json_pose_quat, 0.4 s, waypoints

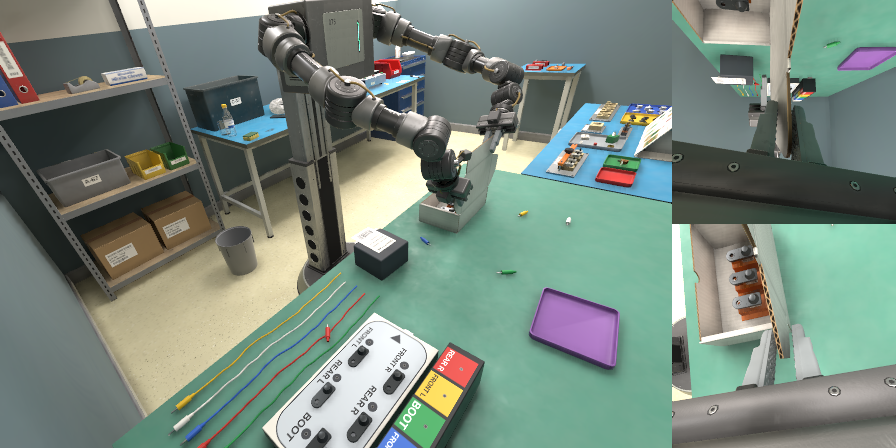R 639 -168 140, 3 61 -79, 100 -5 0, 18. L 653 31 235, 8 -83 -56, 97 -5 22, 15. Base. Camera 941 -1015 645, -58 61 -54, 77 63 -11
{"right": {"position": [0.639, -0.168, 0.140], "rotation": [0.223, -0.685, -0.652, -0.237], "gripper": 0.018}, "left": {"position": [0.653, 0.031, 0.235], "rotation": [0.386, 0.674, 0.569, -0.268], "gripper": 0.015}, "base": [0.000, 0.000, 0.000]}

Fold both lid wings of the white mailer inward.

{"right": {"gripper": 0.000}, "left": {"position": [0.652, 0.031, 0.235], "rotation": [0.392, 0.678, 0.565, -0.259], "gripper": 0.013}}
